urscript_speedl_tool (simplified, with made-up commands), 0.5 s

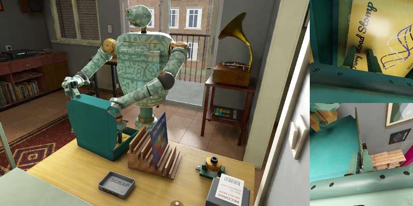R -379 371 909, 52 3 -85, -4 -100 -6, 10. L -206 633 920, -2 100 1, -86 -2 51, 28. Base. Camera 662, 0 40 91, 100 -1 0

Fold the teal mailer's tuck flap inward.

right: speedl(in_tool([-0.004, -0.033, -0.002, -0.55, 0.16, -1.15]), a=5)
right: rq_move(243)
left: speedl(in_tool([0.000, 0.000, 0.000, 0.00, 0.00, 0.00]), a=5)
left: rq_move(190)
set_base([0.000, 0.000, 0.000])
